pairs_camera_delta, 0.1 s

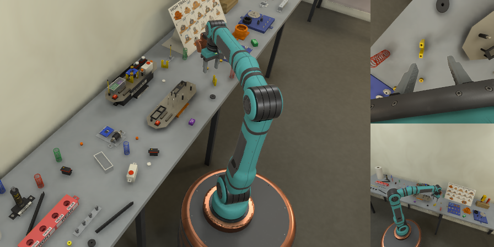R 127 -276 1875, -6 69 72, -83 37 -42, 60. Camera 2125, 6 -68 -73

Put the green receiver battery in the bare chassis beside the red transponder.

position x=+43 y=-37 z=+42 rotation rx=+0.8 ry=-6.8 rz=-7.9
